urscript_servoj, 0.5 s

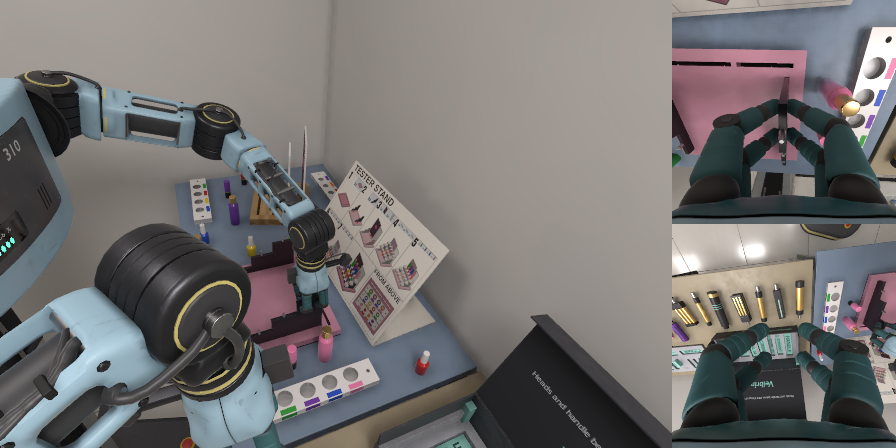R joints 105 68 -90 115 96 -93 -54, 453 -271 376, 15 3 -99, -20 98 0, 29, tips 19 -23 131, 19 23 131, -19 23 131, -19 -23 131. L joints 76 21 -99 72 78 -75 161, 529 107 119, 1 6 -100, 30 -95 -6, 2, tips 19 8 130, 19 -9 130, -19 -9 130, -19 8 131. Torso joints 876. Base. Camera 491 -436 767, 12 78 -61, 99 -9 7
servoj([1.8273, 1.1871, -1.5715, 2.0039, 1.6698, -1.6191, -0.9465]) # right
rq_move(188) # right
set_thumb([0.019, -0.023, 0.131]) # right
set_index([0.019, 0.023, 0.131]) # right
set_middle([-0.019, 0.023, 0.131]) # right
set_ring([-0.019, -0.023, 0.131]) # right
servoj([1.3210, 0.3668, -1.7240, 1.2515, 1.3646, -1.3112, 2.8148]) # left
rq_move(252) # left
set_thumb([0.019, 0.008, 0.130]) # left
set_index([0.019, -0.009, 0.130]) # left
set_middle([-0.019, -0.009, 0.130]) # left
set_ring([-0.019, 0.008, 0.131]) # left
set_torso([0.876])
set_base([0.000, 0.000, 0.0000])

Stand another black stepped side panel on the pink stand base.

servoj([1.8278, 1.1886, -1.5711, 2.0060, 1.6702, -1.6195, -0.9459]) # right
rq_move(189) # right
set_thumb([0.019, -0.022, 0.131]) # right
servoj([1.2941, 0.3381, -1.7150, 1.1737, 1.3885, -1.3053, 2.7607]) # left
rq_move(255) # left
set_thumb([0.019, -0.010, 0.121]) # left
set_index([0.019, 0.020, 0.112]) # left
set_middle([-0.019, 0.020, 0.110]) # left
set_ring([-0.019, -0.022, 0.112]) # left
set_base([0.000, 0.000, 0.0002])
